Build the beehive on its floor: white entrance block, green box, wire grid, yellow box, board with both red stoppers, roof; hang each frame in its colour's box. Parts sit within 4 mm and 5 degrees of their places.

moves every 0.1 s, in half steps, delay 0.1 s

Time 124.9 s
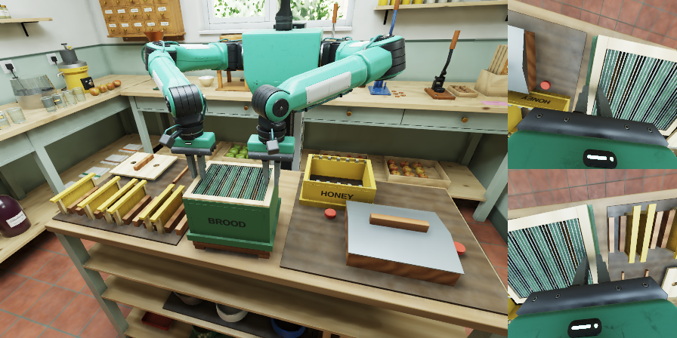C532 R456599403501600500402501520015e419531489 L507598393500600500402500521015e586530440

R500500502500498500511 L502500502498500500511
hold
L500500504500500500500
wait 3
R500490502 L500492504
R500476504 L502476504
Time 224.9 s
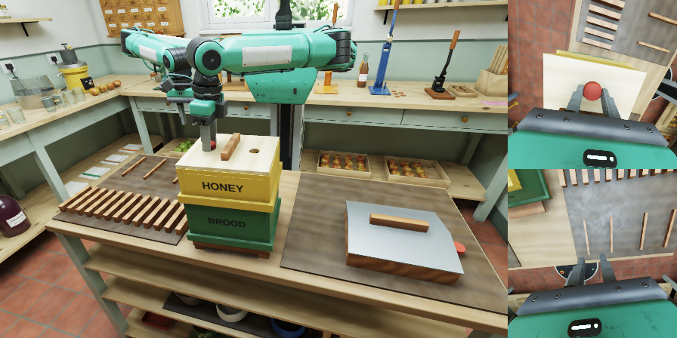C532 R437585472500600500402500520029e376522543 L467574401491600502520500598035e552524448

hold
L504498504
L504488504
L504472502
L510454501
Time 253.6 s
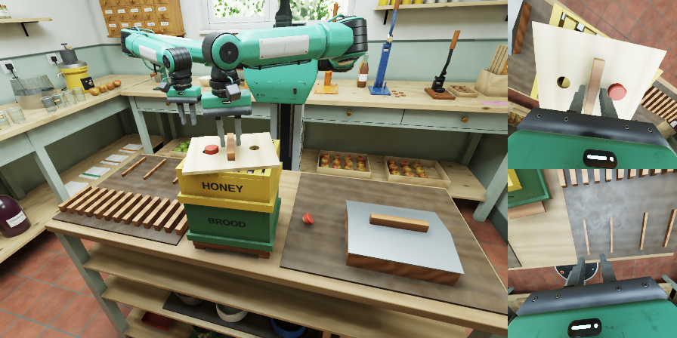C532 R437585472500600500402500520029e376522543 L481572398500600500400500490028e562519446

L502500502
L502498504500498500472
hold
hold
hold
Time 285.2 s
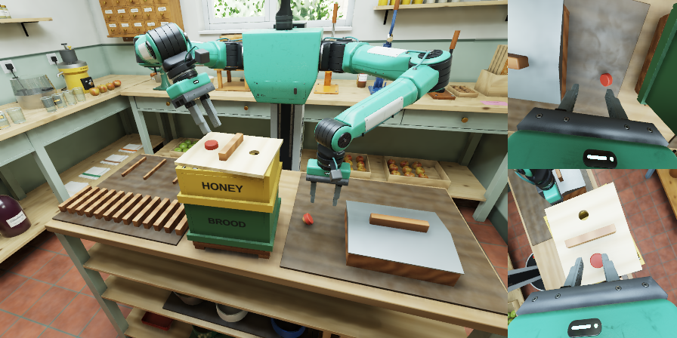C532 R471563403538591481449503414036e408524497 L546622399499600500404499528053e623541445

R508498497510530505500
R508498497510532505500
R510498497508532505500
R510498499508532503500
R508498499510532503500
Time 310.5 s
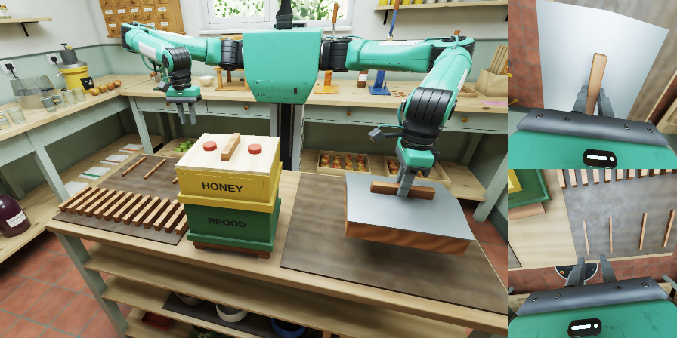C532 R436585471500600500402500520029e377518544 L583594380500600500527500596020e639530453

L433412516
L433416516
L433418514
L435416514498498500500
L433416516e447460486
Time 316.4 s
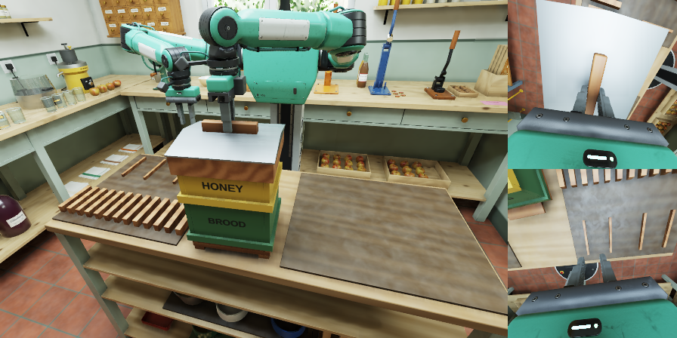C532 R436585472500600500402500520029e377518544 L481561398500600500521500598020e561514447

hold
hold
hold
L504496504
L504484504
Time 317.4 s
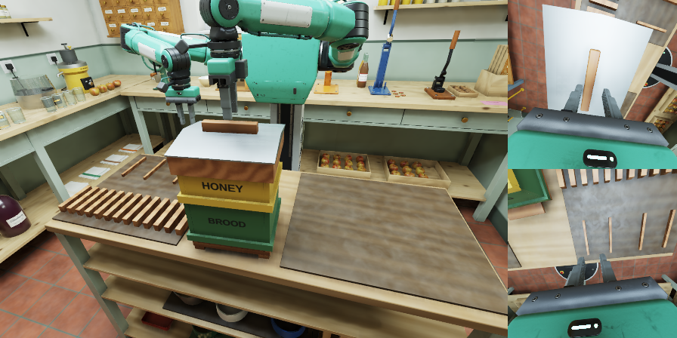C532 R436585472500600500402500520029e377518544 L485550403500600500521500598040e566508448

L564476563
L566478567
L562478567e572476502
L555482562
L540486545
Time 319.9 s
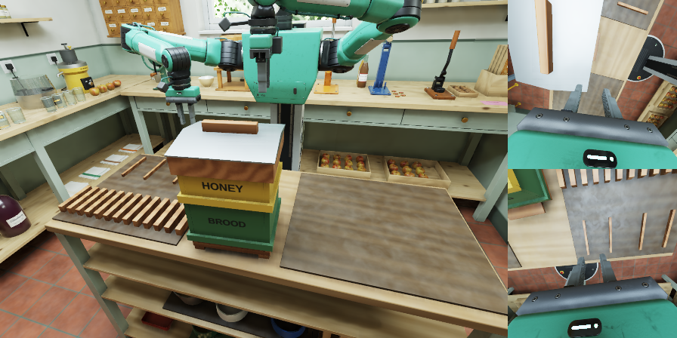C532 R436585472500600500402500520029e377518544 L504544423500600500521500598040e593501448

done
